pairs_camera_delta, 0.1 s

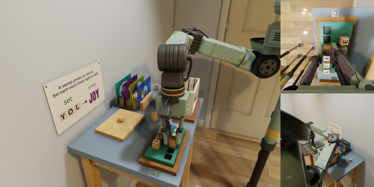R 100 133 543, 8 91 42, -91 -11 41, 19. Base. Camera 420, -3 -90 -44

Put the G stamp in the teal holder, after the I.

position x=+1 y=+8 z=+3 rotation rx=+1.1 ry=-0.8 rz=+1.5 grip=-5 | base forward=+0 left=+0 turn_left=+0.0
